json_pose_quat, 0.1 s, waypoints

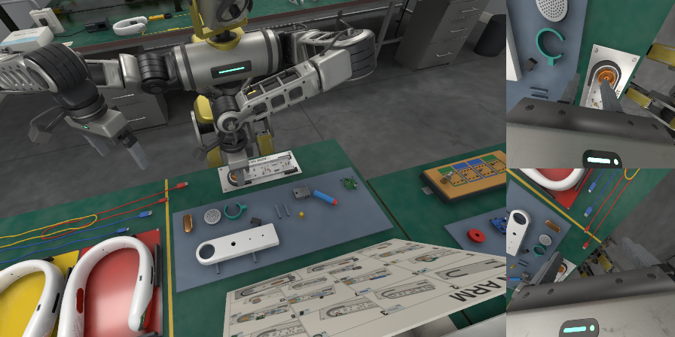R 322 -307 953, 0 0 -100, -63 -78 0, 110. L 348 -56 812, 0 0 -100, -100 1 0, 38. Base. Camera 754 -96 1325, -62 13 -77, 27 96 -6
{"right": {"position": [0.322, -0.307, 0.953], "rotation": [0.001, -0.943, 0.332, 0.001], "gripper": 0.110}, "left": {"position": [0.348, -0.056, 0.812], "rotation": [0.001, -0.702, 0.712, 0.001], "gripper": 0.038}, "base": [0.000, 0.000, 0.000]}

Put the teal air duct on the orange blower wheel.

{"left": {"position": [0.412, -0.060, 0.810], "rotation": [-0.001, -0.703, 0.711, 0.001]}, "base": [0.000, 0.000, 0.001]}
